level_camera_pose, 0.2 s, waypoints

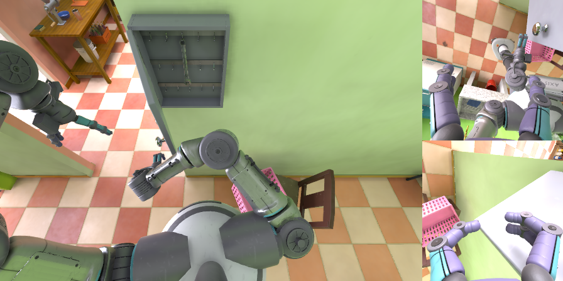R -167 572 227, 2 76 65, -27 -62 74, 26, tips 0 -19 84, 8 18 85, -8 19 85. L -271 310 185, 0 100 0, 98 0 21, 83, tips 0 50 96, 8 -49 97, -8 -49 97. Camera 1926, 0 87 49, 100 0 0
R458643307502576565473438574026t500500500i500500500m500500500 L432578296500600500598500521083t500500500i500500500m500500500

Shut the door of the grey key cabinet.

R457644310503568573473430566026t500499500
